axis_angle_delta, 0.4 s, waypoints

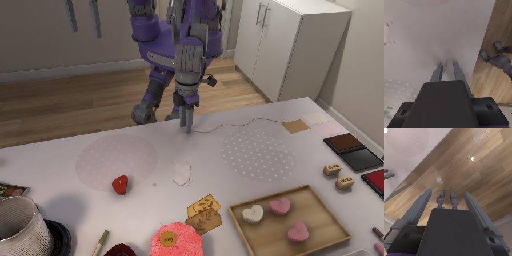R 519 32 271, 0 0 -100, 0 -100 0, 80. L 500 368 21, 0 -1 -100, -54 -84 0, 26. Camera 1115 667 583, -70 -32 -64, -44 90 5

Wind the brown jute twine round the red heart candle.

left position: 0.0 0.0 -1.2
